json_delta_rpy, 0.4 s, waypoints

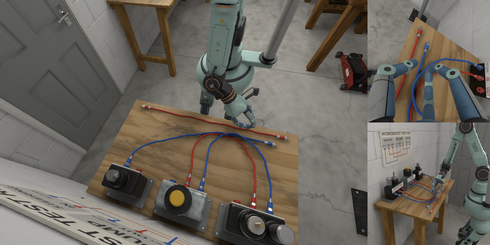R 343 170 992, 19 69 -69, 98 -15 12, 18, tips 0 -34 147, 8 4 147, -8 4 147. Base. Camera 740 57 1631, -45 -22 -86, -29 95 -8

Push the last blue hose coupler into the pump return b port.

{"arm": {"position": {"x": 7.6, "y": 16.7, "z": -1.9}, "rotation": {"roll": 0.1, "pitch": 0.0, "yaw": 0.5}, "grip": 0.12, "thumb": {"thumb_x": 0.0, "thumb_y": 0.1, "thumb_z": -0.6}, "index": {"index_x": -0.5, "index_y": 0.0, "index_z": -0.2}, "middle": {"middle_x": 0.7, "middle_y": -0.3, "middle_z": -0.3}}, "base": {"forward": 0.2, "left": 0.0, "turn_left": 0.0}}
